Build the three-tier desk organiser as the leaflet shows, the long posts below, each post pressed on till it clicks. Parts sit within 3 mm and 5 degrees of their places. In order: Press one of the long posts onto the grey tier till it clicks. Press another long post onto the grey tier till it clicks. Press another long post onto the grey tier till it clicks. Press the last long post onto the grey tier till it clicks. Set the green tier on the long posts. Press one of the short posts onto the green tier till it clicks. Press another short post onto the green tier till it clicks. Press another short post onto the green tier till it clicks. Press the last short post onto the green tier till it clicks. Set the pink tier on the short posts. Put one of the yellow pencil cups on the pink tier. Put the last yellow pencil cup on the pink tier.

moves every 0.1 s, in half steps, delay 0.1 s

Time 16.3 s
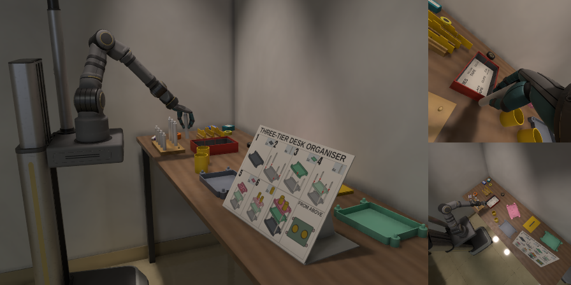C515 R471605728510599507599490508011t512527605i518551606m503549605e383510704

R575476368516536467500e474584594
R571482367515536465500e489604601
R566488363511536462500e505632602
R561496360508536465500e524650593
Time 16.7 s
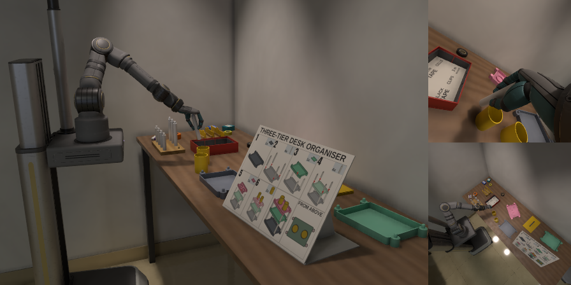C515 R483602708527596511596474488011t512527605i517551606m503549605e381524719

R554502355505534468500e542660577
R550506354501530477500e565638549
R548510352498528487500e584598521
R548510352494528498500e603548489
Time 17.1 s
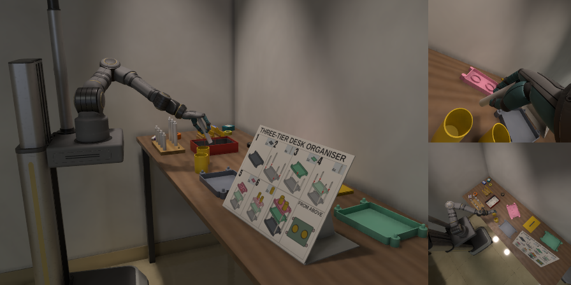C515 R492602685544590508587460471011t512527605i517551606m503549605e390546729

R547512351495528509500e613502465
R545510351496530520500
R541510349500532529500
R537508348502536534500
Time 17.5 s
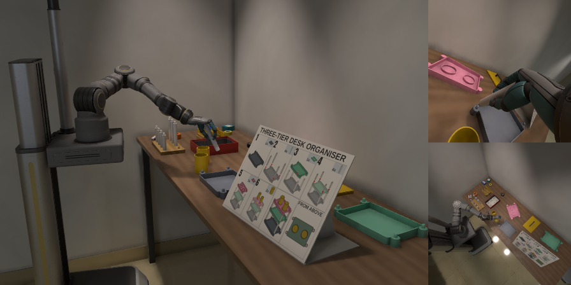C515 R499604662540592499583463458011t512527605i517551606m503549605e408544721

R533510347506536537500e600390353
R531506347506536535500t502512496m501498499e588402338
R534500345507532531500e580450357
R530500342507530527500
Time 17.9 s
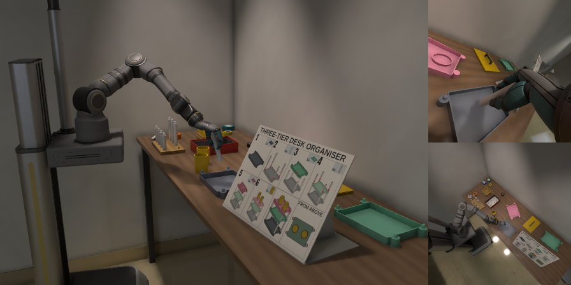C515 R504607638520598496579482441011t512527605i517551606m503550605e423529698

R525506340505528525500
R517518346505526525500
R514524354506522521500
R511530380506516516500
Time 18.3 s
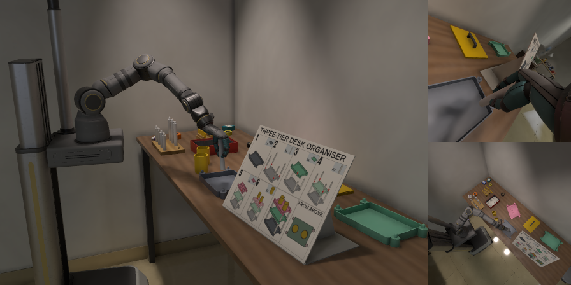C515 R508608614506600498571494430011t512527605i517551606m504550605e436539684

R506536416503510509500
R504532453503506505500
R502522480
hold
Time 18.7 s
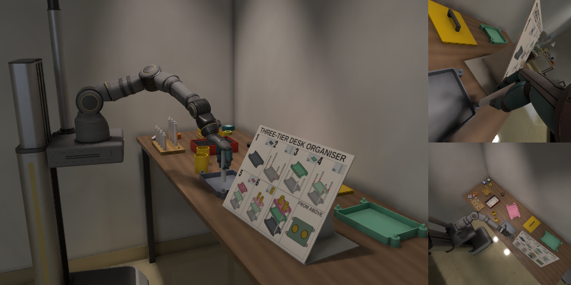C515 R508613601500600500567500426011t512527605i517551606m504550605e440545675

R501502498
hold
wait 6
R499500502t503512497i500490497m500498500
hold
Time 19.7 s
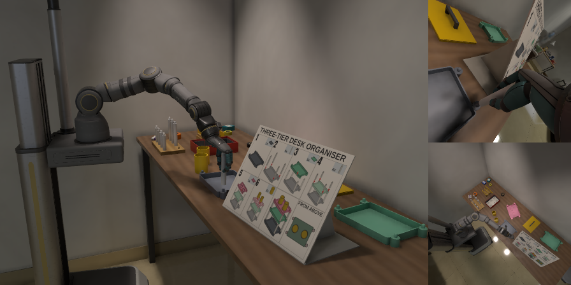C515 R509614600500600500567500425011t512527605i517551606m504550605e440545675

hold
hold
hold
R498514499e503512503
R496528499
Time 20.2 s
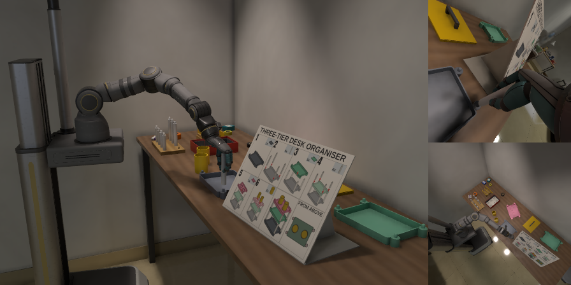C515 R508614600500600500567500425011t513527605i518551606m504550606e440545675

R496538499
R498538499
R498538499
R500538500
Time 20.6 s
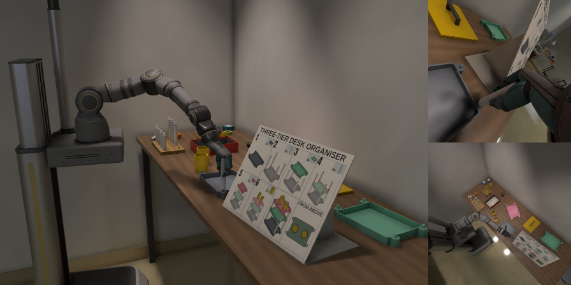C515 R508619600500600500567500425011t513527605i518551606m504550606e441548675

R501538498
R500542500
R500538500t501512496i499493497m500497498
hold
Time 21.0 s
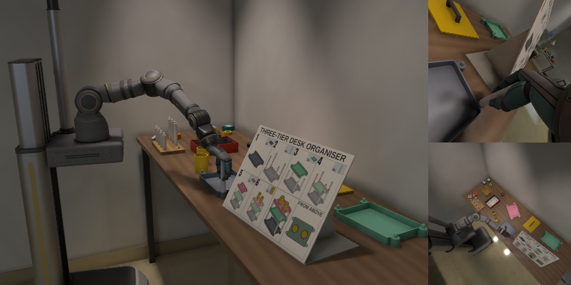C515 R508622600501600500566499425011t512526605i518549605m504549605e441549674

R500520500
R500508500501500502500
R500500500
R500494500
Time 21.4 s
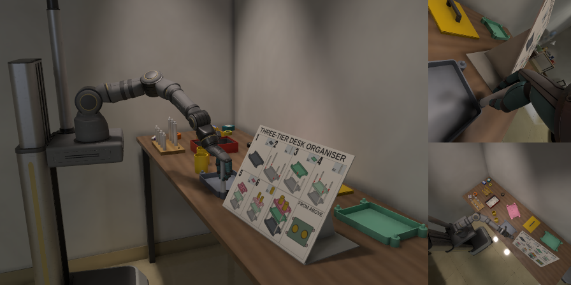C515 R508622600500600500566500425011t512526605i518550605m503549605e441549674

R500492500
hold
hold
hold
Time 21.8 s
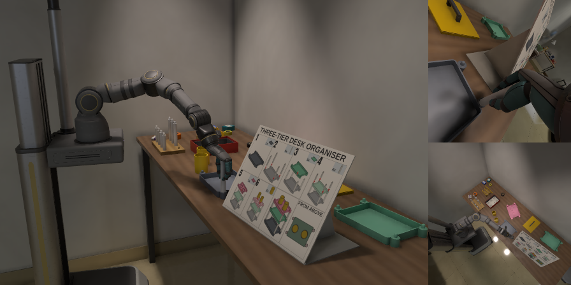C515 R508621600500600500566500425011t512526605i518550605m503549605e441548674

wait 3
R500498500t501506498i500496499m500498499
R500500500t500501500i500499500m500499500
Rt500499500i500501500m500501500
R500496500
R500472500i500501500m500501500
R500440500t500499500i500502500m500502500e493478510
R500400500t500493500i500507500m500508500e488464513
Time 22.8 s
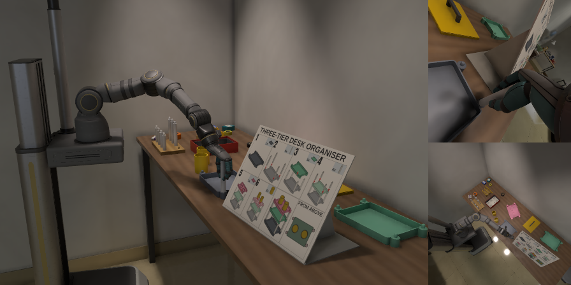C515 R508620600500600500566500425015t512524605i518552605m503551605e440547675

R499376502t501490499i500509500m500510500e483454514
R499378510t501493500e480452519
R496394526499498498500t501498500e477454529
R494422561498496493500m500502500e468456557
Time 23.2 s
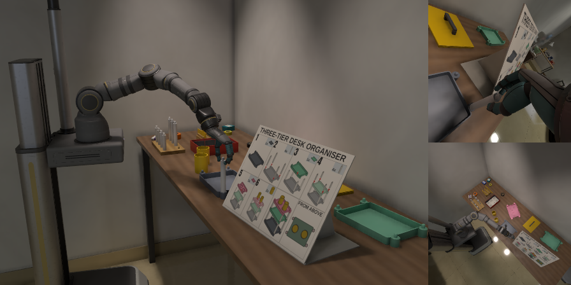C515 R508602601500600500566500425032t513516605i518560605m503560605e438540678

R492444598495494488500t500501500e455458587
R489460628494492486500
R486468644495492482500
R483474649494490479500i500501500
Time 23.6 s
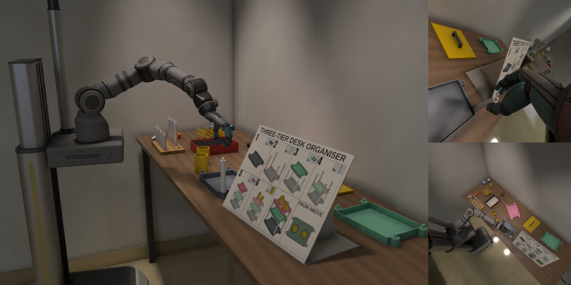C515 R507592616506600497569494428032t513517605i518561605m503562605e430533692

R481478649495490475500e406462597
R478482650496486472500e398460584
R475484647499486468500e393456566
R474486636500486471500
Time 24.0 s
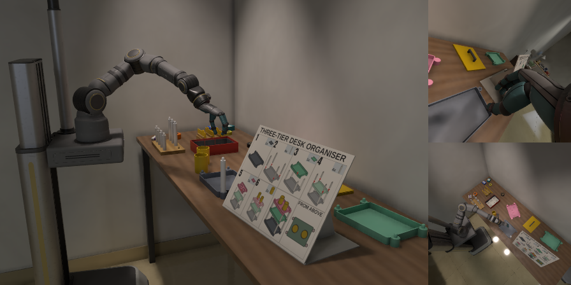C515 R505589639521598495571482432032t513517605i518562605m503562605e414526706

R475490620502486473500e405440511
R473494611501486475500e416468523
R468496616503484476500e414514558
R460496628505482476500e404560590
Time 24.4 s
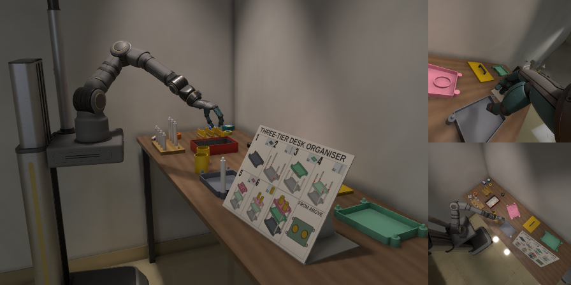C515 R501587659536593498573471438032t513517605i518562605m503562605e400521711

R457492637507478477500e395570587
R454492641508474481500e390554561
R452494640505468491500
R450498640502464501500
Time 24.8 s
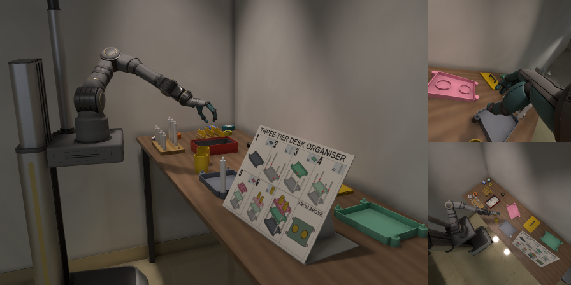C515 R494586681546589506576464446032t513517605i518562605m503562605e383530723

R451500636497460510500
R451502629493458517500
R452504617488456519500e470408424
R455506608487456521500e494400408
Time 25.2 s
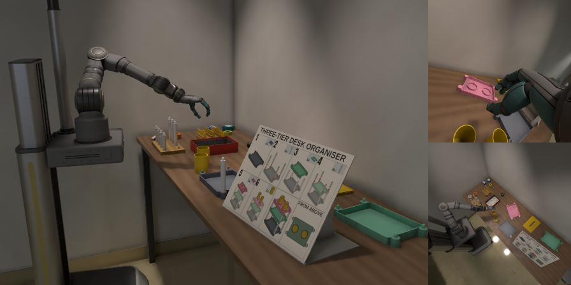C515 R486586703540591513587467464032t513517605i518562605m503562605e372522717

R457506602485456521500e491438439
R455506601485456523500e481484480
R451508602483456522500e467518513
R442514602482456524500e464528523
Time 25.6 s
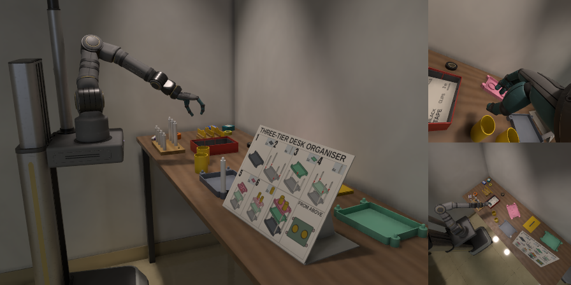C515 R479587720526596514596475488032t513517605i518562605m503562605e370516711

R437516606483456522500e466528521
R431520611483456522500e467528519
R425524618484458520500e467530519
R422528621484460518500e469534520
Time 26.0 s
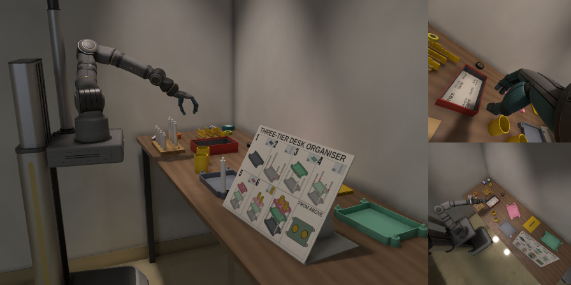C515 R468590737512599508598487514032t513517605i518562605m503562605e364521715

R421532618487466517500
R423536611487470515500
R439538586491478510500
R458538558494484507500
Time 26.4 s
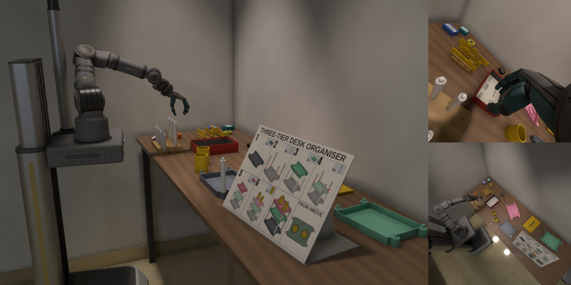C515 R455595755502600502595497532032t513517605i518562605m503562605e360526718

R478530531
hold
hold
hold
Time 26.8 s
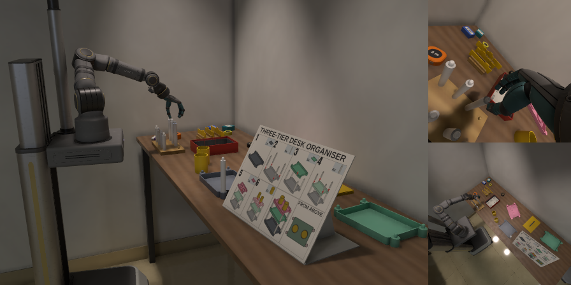C515 R451600761500600500593500537032t513517605i518562605m503562605e360528719

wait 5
R501500496
hold
hold
R502498499
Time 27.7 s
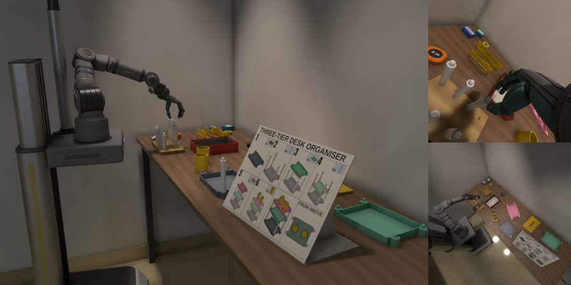C515 R451600760500600500593500537032t513517605i518562605m503562605e360528719

R502498499
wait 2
R504524499
R504548499
R504576499499500502500e521522521
R504590499t500503500i500497500m500498500e522526523
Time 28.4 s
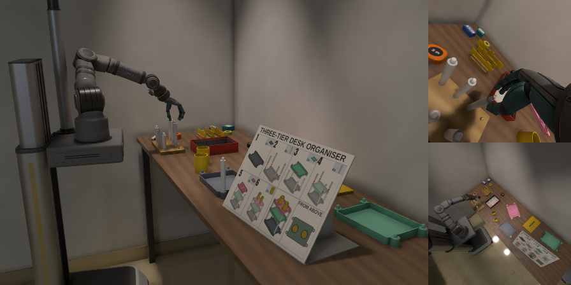C515 R452606761500600500593500537032t513517605i518562605m503562605e361529720

R502590499t500505499i499497499
R501584498t500502500i500498500
R501566498i500499500
R501548498
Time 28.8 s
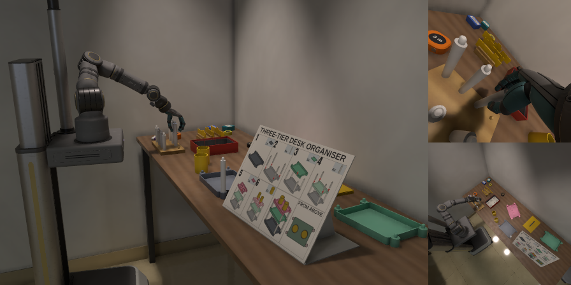C515 R452619761499600499593501537027t513520604i518559605m503560605e366533723

R501528498
hold
hold
Rt500503500i500497500m500497500
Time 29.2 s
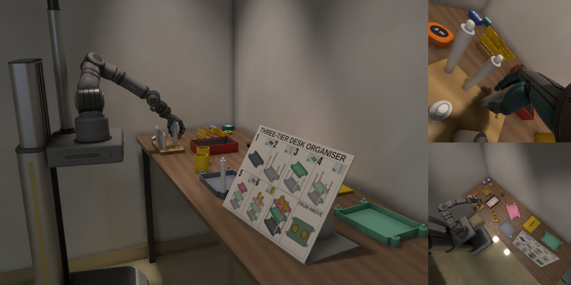C515 R451623761499600500593501537028t513519605i518559605m503560605e367533724

Rt500505500i500495500m500495500
Rt500505500i500495500m500495500
Rt500505500i500495500m500495500
Rt500504500i500495500m500495500
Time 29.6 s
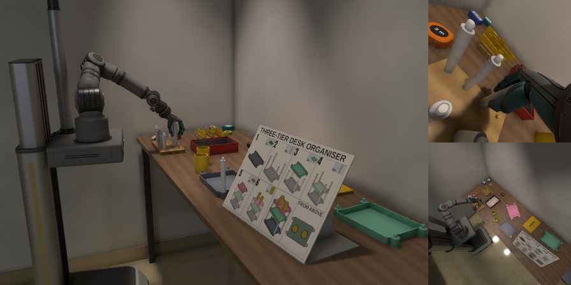C515 R451623761499600500593501537017t513524605i518554605m503554605e367533724

Rt500505500i500495500m500495500
Rt500501500i500498500m500495500
Ri500500499m500495500
Rt500505498i499496499m500499499
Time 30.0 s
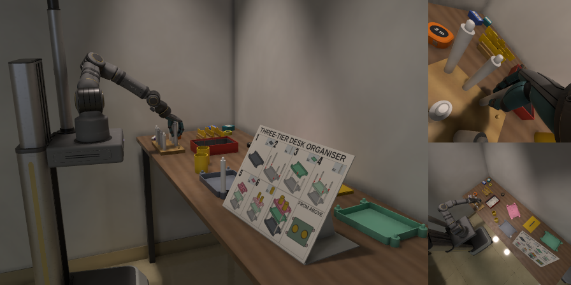C515 R451623761499600500593501537013t513525605i518551606m503550606e367533724

Rt501511497i499494498
Rm501499499
Rm501498499
Rm500497499
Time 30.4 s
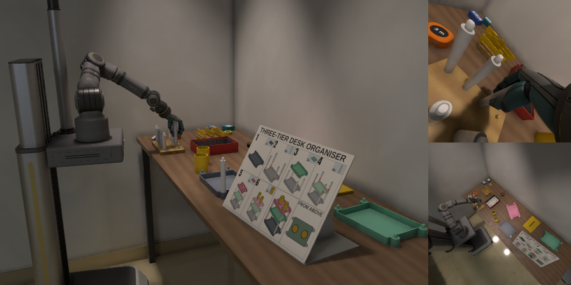C515 R451623761499600500593501537012t513527605i518551605m504551606e367533724

Ri500494498
hold
hold
R502480499
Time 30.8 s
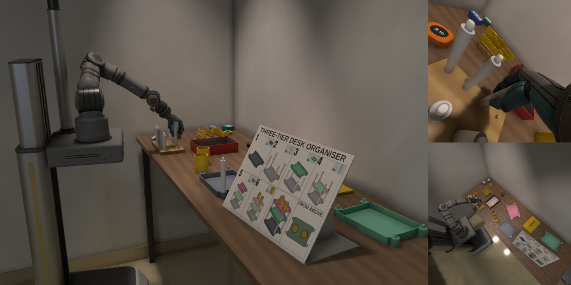C515 R451623761499600500593501537011t513527605i518550605m503550605e367533724

R503458497t500510497i499494498
R509436492502502499500
R516424480503504497500i499493498e483474480
R538428455506508493500t501510497i500493498m501497498e503462476
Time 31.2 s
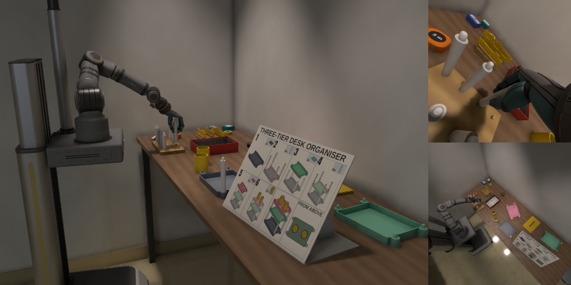C515 R452615760500600500593500536011t512527604i517550605m503550605e365530722

R561438428509512490500e528448469
R581452405515518486500m501496498e559430457
R588462393518524482500t501511497e566434455
R586472388519528479500e538476486
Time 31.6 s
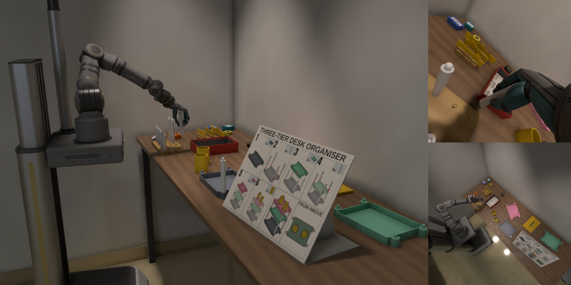C515 R463606748507599507595491529011t512527604i518550605m504551605e372521716

R582478387518532476500i499493498e505530526
R580480386519534472500e485576558
R581478384520536468500
R582480380517536470500
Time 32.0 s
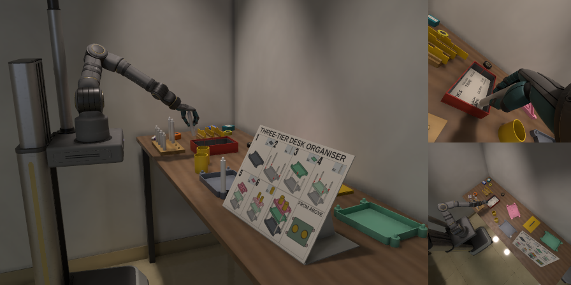C515 R476603731522597514597477510011t512527605i518550606m504551605e372528722

R583486375512536474500
R584494373506536487500
R586502371500536500500
R582510372495538515500e620452463
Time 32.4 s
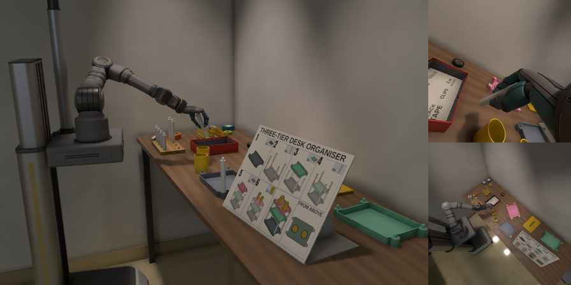C515 R490602711534593514594468490011t512527605i518550606m504551605e380538727

R578516373492538527500
R568516383493536529500t502512497i499492497
R559508399494528525500e611418395
R554502412496524522500e582472437
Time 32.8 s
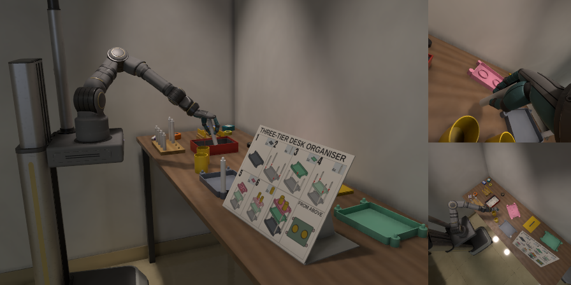C515 R500605692521598505594481472011t513527605i517550605m504551605e401524714

R550506410496522522500
R553516393495524524500
R555528379496524526500
R555536372497522524500
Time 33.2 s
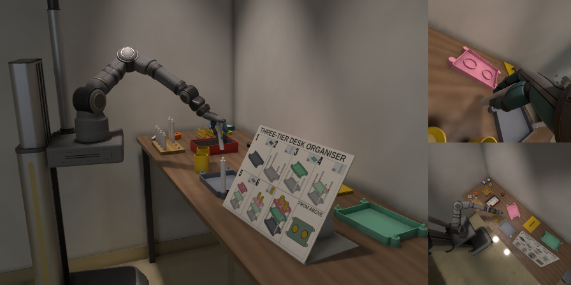C515 R508607677509600501592492461011t513527605i517550605m504551605e413530711

R546540387498518520500
R530544419500512515500
R518538453
hold
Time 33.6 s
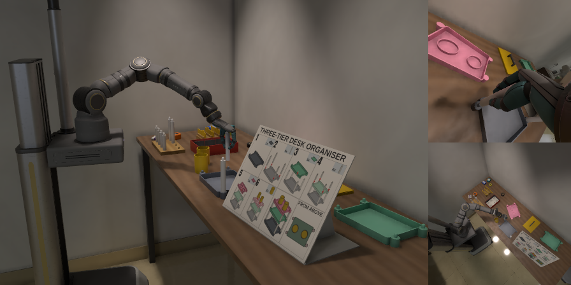C515 R514613662500600500589500454011t513527605i517550605m504551605e425539705

R502512492500502500500
hold
hold
hold
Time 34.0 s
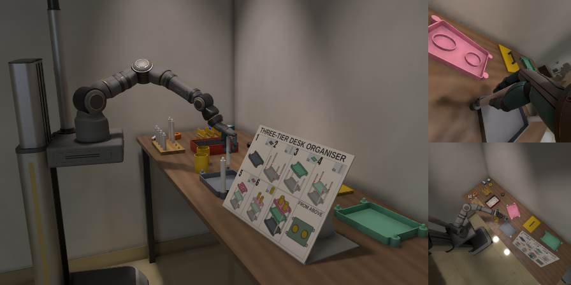C515 R514615661500600500588500453011t513527605i517550605m504551605e425539704

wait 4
Rt502512496i500492497m500497499
hold
hold
R498512501
R496524505e502514507
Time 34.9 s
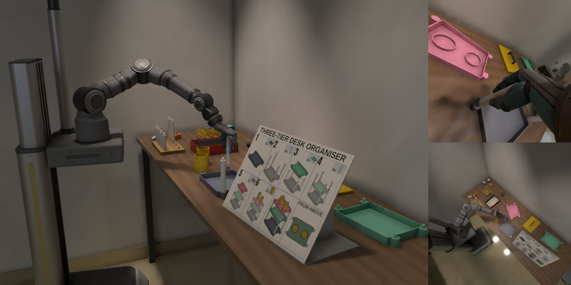C515 R514615661500600500588500453011t513527605i518550605m504551605e425540704

R496534505
R499534504
R500536500
R501536498
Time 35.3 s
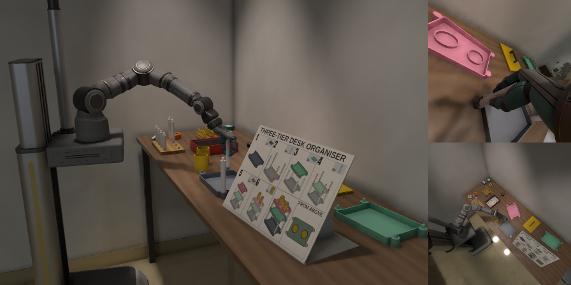C515 R514620662499600500588500453011t513527605i518550605m504551605e426542705

R501534498
R498540499
hold
hold
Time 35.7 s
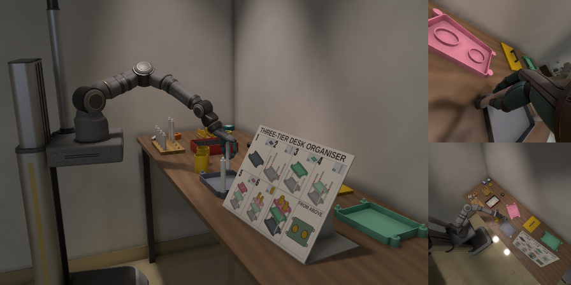C515 R514622662501600500588499453010t513526605i518548605m504550605e427543704

R498518501
R498506501
R498498501
R498492501
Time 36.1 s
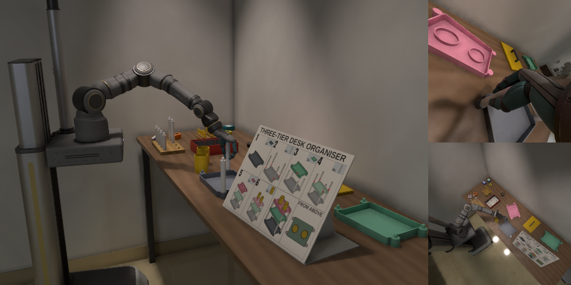C515 R514622662500600500588500453010t513527605i518549605m504550605e427542704

hold
hold
R500494500
hold
hold
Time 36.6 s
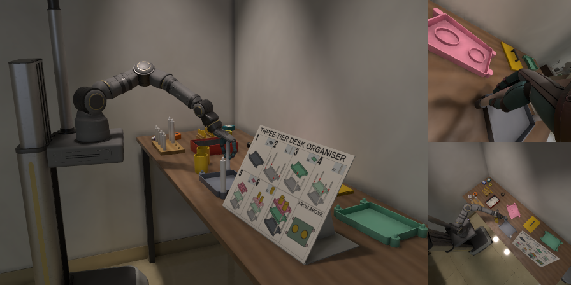C515 R514621662499600500588501453011t513526605i518549605m503551605e427542705

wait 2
R500498500t500506498i500497499m500498499
Rt500499500i500499500m500499500
R500500500i500501500m500501500
R498496499
R498472499t500500499i500501500m500501500
R498440499t500499500i500502500m500502500e483480507
R500400500t500493500i500508500m500508499e476468510
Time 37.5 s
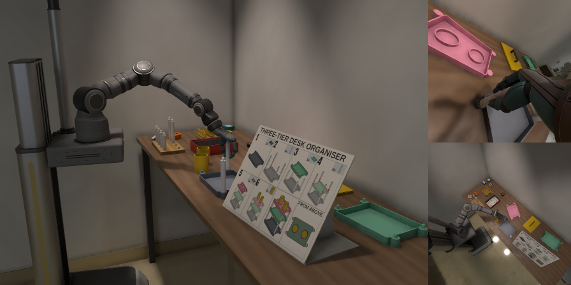C515 R514618662500600500588500453015t513525604i518551605m503553606e426540705

R500376500t500492500i500510500m500511499e470462510
R496378505501500498500m500508500e466458509
R489394517499498496500m500503500e461458513
R471420548500494492500i499502500e439456528
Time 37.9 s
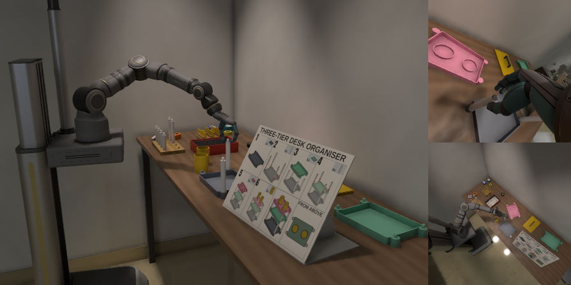C515 R514600663501600500588499453032t513518604i518561605m503563605e421534707

R453442580500490485500t499499500e415454541
R436460608502484480500e391450545
R427470620504480474500e376444536
R423476625505476470500e371430512
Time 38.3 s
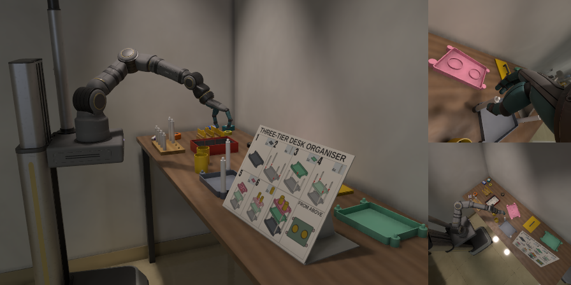C515 R506592678511599501591491459033t513517604i517562605m503562605e406526713

R422480621506474466500e381412473
R430490602507476471500e414398426
R439500580505480476500e460388369
R450500564504482480500e490404351
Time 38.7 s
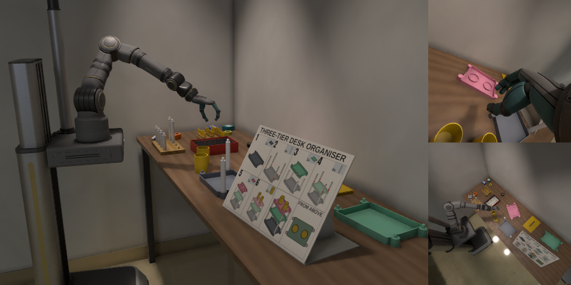C515 R495589695527596507593476471033t512517604i517562605m503562605e390512705

R453492567506480479500
R445486586507474475500
R433486605509468476500
R425492619508464481500
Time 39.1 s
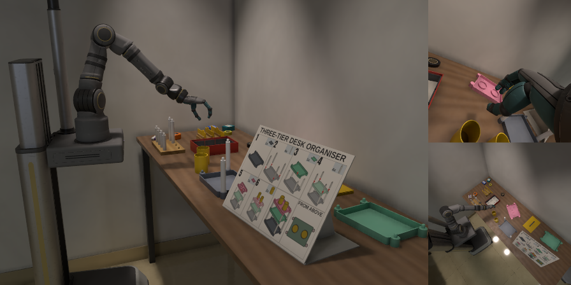C515 R486589708537592513592466482033t512517604i517562605m503562605e389502687

R423496625504462493500
R424500628498462508500
R431502627490464518500
R434506624484466525500
